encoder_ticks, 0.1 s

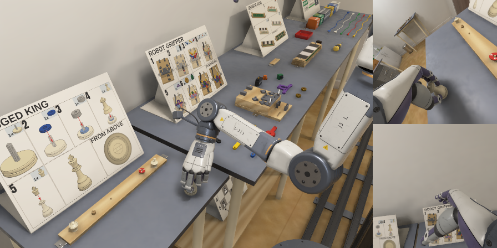R joints 86 44 -78 124 -145 69 -57, 575 -47 492, 39 65 -66, 91 -39 15, 96, tips 15 -12 123, 21 106 124, 4 106 125, -13 107 122, -28 104 102. L joints 6 14 -13 91 -20 -108 109, 431 338 35, 0 1 -100, 21 -98 -1, 21, tips 15 -28 124, 24 -64 126, 6 -64 125, -10 -40 65, -22 -39 59. Torso joints 905. Camera 81 928 719, 44 -69 -57, -83 -56 3
3027,2551,1158,3459,395,2836,1405,96,15,-12,123,21,106,124,4,106,125,-13,107,122,-28,104,102,2118,2204,1895,3080,1815,821,3285,21,15,-28,124,24,-64,126,6,-64,125,-10,-40,65,-22,-39,59,905

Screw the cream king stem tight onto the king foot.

3028,2545,1157,3454,396,2838,1404,96,15,-12,123,21,106,124,4,106,125,-13,107,122,-28,104,102,2051,2314,1822,3170,1878,971,3136,6,15,-35,123,23,-60,125,6,-61,124,-10,-40,62,-21,-39,57,905
